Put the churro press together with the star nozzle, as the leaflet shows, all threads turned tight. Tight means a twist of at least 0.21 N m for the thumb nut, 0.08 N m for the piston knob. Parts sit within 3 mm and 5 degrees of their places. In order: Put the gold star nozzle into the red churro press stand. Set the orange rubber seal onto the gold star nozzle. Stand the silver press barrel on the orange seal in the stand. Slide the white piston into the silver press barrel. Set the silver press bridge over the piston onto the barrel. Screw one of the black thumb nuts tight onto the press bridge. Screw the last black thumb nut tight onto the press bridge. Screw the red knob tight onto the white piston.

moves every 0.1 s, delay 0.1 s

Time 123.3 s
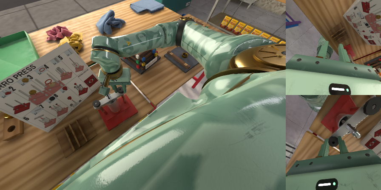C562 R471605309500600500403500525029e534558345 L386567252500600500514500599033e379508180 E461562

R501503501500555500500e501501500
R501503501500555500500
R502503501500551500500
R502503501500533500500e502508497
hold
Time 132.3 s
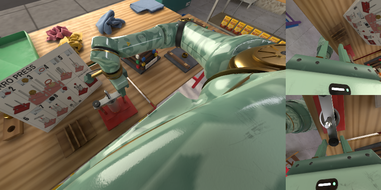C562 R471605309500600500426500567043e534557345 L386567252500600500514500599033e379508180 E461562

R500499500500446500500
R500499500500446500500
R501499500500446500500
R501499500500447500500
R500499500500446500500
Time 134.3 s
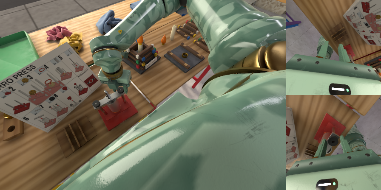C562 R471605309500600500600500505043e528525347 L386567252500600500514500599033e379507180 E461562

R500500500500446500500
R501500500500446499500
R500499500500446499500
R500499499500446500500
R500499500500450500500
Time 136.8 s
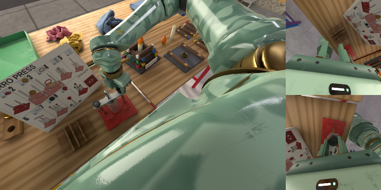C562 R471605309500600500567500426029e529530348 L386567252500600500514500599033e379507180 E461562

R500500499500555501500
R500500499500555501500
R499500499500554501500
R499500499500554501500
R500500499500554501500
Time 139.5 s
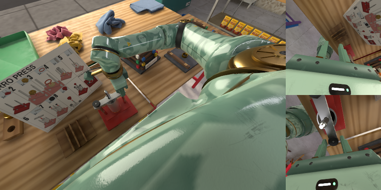C562 R471606309500600500449500586043e534559344 L386567252500600500514500599033e379508180 E461562

R500500499500478500500
R500500500500458500500
R500499501500448500500
R500499500500446500500
R500499499500446500500
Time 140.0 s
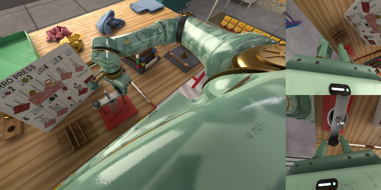C562 R471606309500600500403500524043e534553346 L386567252500600500514500599033e379507180 E461562

R500499499500446500500
R500499500500447500500
R501500500500447500500
R501500500500446500500
R500499500500446499500
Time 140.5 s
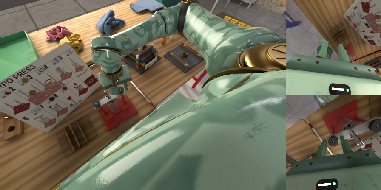C562 R471606309500600500420500440043e533544348 L386567252500600500514500599033e379507180 E461562

R500499500500446499500
R500499500500446500500
R501499499500446500500
R501499499500447500500
R500500500500447500500
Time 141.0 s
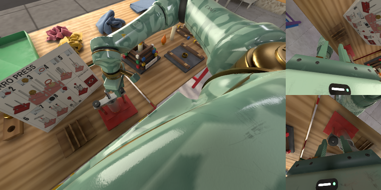C562 R471606309500600500515500401043e531536348 L386567252500600500514500599033e379507180 E461562

R500500500500446500500
R500499500500446499500
R500499500500446499500
R500499500500446500500
R501499500500446500500
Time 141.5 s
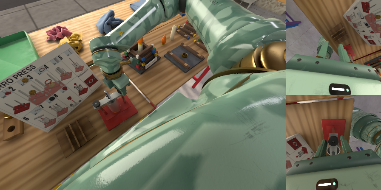C562 R471606309500600500591501458043e529529348 L386567252500600500514500599033e379507180 E461562

R501499500500446500500
R500500499500446499500
R500500499500446499500
R500499500500447500500
R501499500500447500500
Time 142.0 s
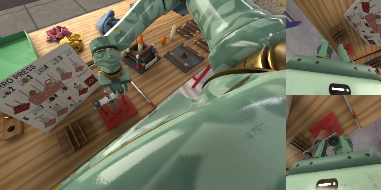C562 R471606309499600500586500552043e527522346 L386567252500600500514500599033e379508180 E461562

R501499500500446500500
R500499500500446499500
R500500500500450499500
R500500500500468500500
R500500499500487500500
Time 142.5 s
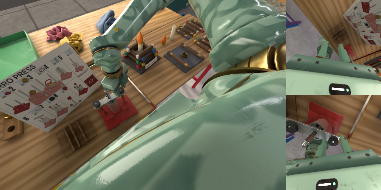C562 R471606309500600500526500596043e525517345 L386567252500600500514500599033e379507180 E461562

hold
R500499500500500500460
R500499500500501500460
R501499500500501500468
hold
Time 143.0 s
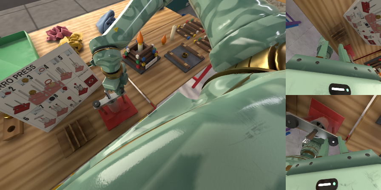C562 R471606309500600500525500597029e525517345 L386567252500600500514500599033e379507180 E461562

R500499499500504500500
R500499499500522500500
R500500499500541500500
R500500499500552500500
R500500499500554501500
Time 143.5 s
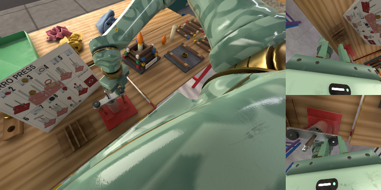C562 R471606309500600500568500573029e526520346 L386567252500600500514500599033e379507180 E461562

R500500499500554501500
R500500499500554501500
R500500499500554501500
R500500499500554501500
R500500499500554501500
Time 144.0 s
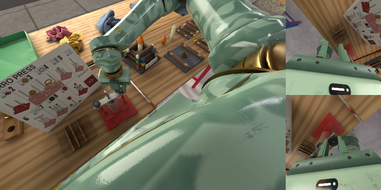C562 R471606309500600500597500475029e528526347 L386567252500600500514500599033e379507180 E461562

R500500499500554501500
R500500499500554501500
R500500499500554501500
R500500499500554501500
R500500499500554501500
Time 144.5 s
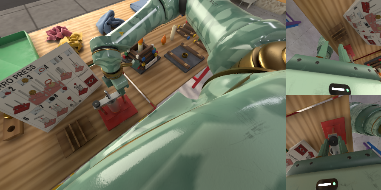C562 R471606309500600500533500406029e530533348 L386567252500600500514500599033e379507180 E461562

R500500499500554501500
R500500499501554501500
R500500499501554501500
R500500500501554501500
R500500500500554501500
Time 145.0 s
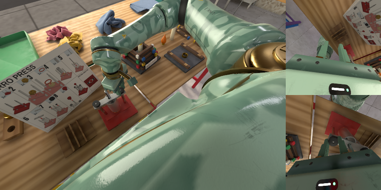C562 R471606309500600500448500415029e532541348 L386567252500600500514500599033e379507180 E461562

R500500500500554501500
R500500500500554500500
R500500500500554500500
R500500500500554501500
R500500500501554501500
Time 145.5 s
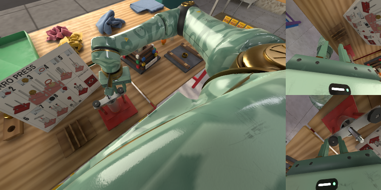C562 R471606309500600500400500506029e534550347 L386567252500600500514500599033e379508180 E461562

R500500500500554500500
R500500500500554501500
R501500500500554501500
R501500500500550501500
R501500500500532500500
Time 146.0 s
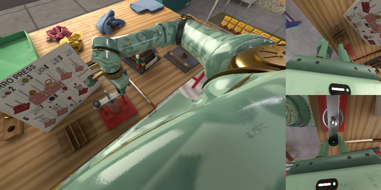C562 R471606309500600500440500580029e534558345 L387567252500600500514500599033e379507180 E461562

R501500500500513500500
hold
hold
R501500500500499500514
hold
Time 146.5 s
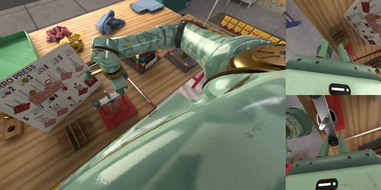C562 R471606309500600500449500586043e534559344 L386567252500600500514500599033e379508180 E461562

hold
hold
R500500499500496500500
R500500499500478500500
R500499499500459500500
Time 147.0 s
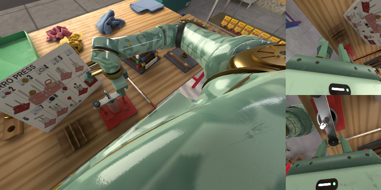C562 R471606309500600500439500579043e534558345 L386567252500600500514500599033e379507180 E461562

R500499500500448500500
R500499500500446500500
R501499500500446500500
R501499500500446500500
R500500500500446500500
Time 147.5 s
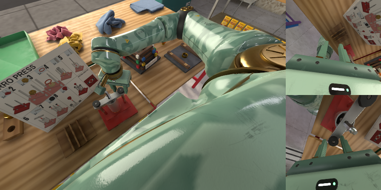C562 R471606309500600500400500494043e533549347 L386567252500600500514500599033e379507180 E461562

R500500500500446500500
R500499500500447500500
R500499500500447500500
R500499499500446500500
R501500499500446499500
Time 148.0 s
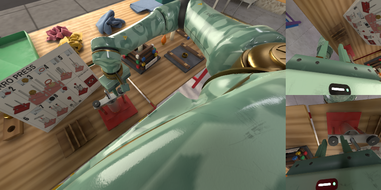C562 R471606309500600500458500409043e532541348 L386567252500600500514500599033e379508180 E461562

R501499500500446499500
R500499500500446500500
R500499500500446500500
R500500500500446500500
R500500500500446499500
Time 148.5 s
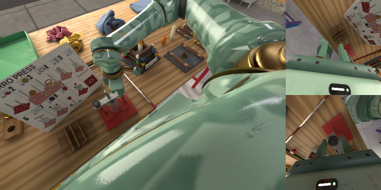C562 R471606309500600500543501410043e530533348 L386567252500600500514500599033e379507180 E461562

R501499500500447499500
R501499500500447500500
R500499500499446500500
R500499500500446500500
R500499500500446500500
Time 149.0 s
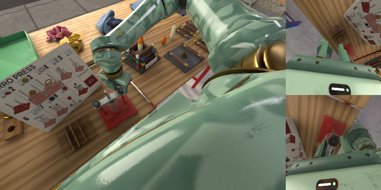C562 R471606309500600500599500485043e528526347 L386567252500600500514500599033e379507180 E461562

R500499499500446500500
R500500499500446499500
R501500500500446499500
R500499500500446500500
R500499500500446500500
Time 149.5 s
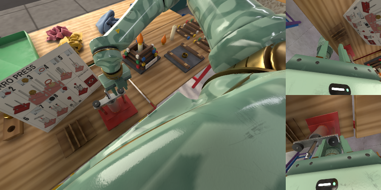C562 R471606309500600500567500574043e526520346 L386567252500600500514500599033e379507180 E461562

R501499499500450500500
R500500500500468500500
hold
hold
R501499500500500500460
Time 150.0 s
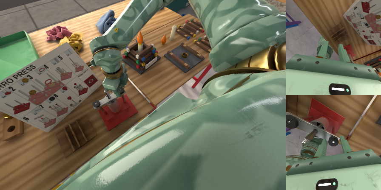C562 R471606309500600500525500597042e525517345 L386567252500600500514500599033e379507180 E461562

R501499499500500500460
R500499500501500500471
hold
R500499500500504500500
R500499500500523500500
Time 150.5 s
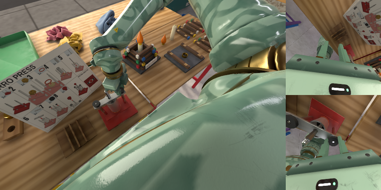C562 R471606309500600500530500595029e525517345 L386567252500600500514500599033e379508180 E461562

R500499500500544500500
R500500500500555500500
R500500500500557500500
R500500499500557500500
R500500499500557500500
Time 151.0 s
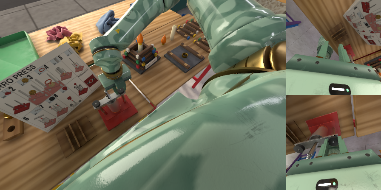C562 R471606309500600500596500528029e527523346 L386567252500600500514500599033e379507180 E461562

R500500499500557500500
R500500499500557500500
R500500499500557501500
R500500499500557501500
R500500499500557501500
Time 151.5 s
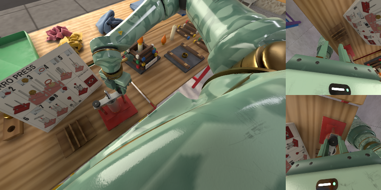C562 R471606309500600500573500431029e529530348 L386567252500600500514500599033e379507180 E461562

R500500499500557501500
R500500500500557501500
R500500500500557501500
R500500500500557501500
R500500500501557501500
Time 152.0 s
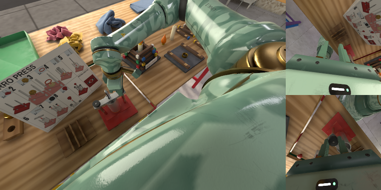C562 R471606309500600500488500401029e532538348 L386567252500600500514500599033e379508180 E461562

R500500500501557500500
R500500500500558500500
R500500500500558501500
R500500500500555501500
R501500500500536500500
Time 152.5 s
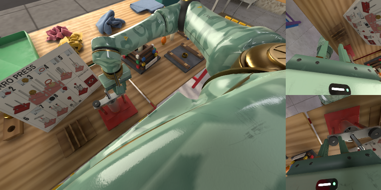C562 R471606309499600500410499457032e533546347 L386567252500600500514500599033e379508180 E461562

hold
hold
R500500499500501500500
hold
hold
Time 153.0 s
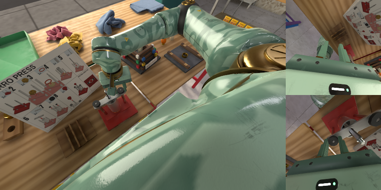C562 R471606309500600500405500469031e533547347 L386567252500600500514500599033e379508180 E461562

R501500499500500500512
hold
hold
R500500500
R500498500
R500489500
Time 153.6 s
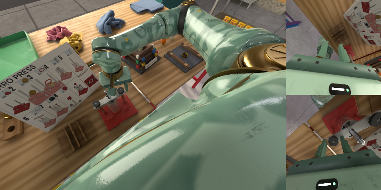C562 R471606309500600500405500469043e533547347 L386567252500600500514500599033e379508180 E461562

R500478500
R500468500
R500461499
R500460499
R500464500
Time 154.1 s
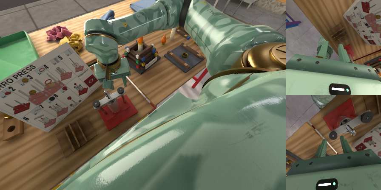C562 R471591309499600500405499469043e533538348 L386567252500600500514500599033e379507180 E461562

R500470500
R500476500
R500486500
hold
hold
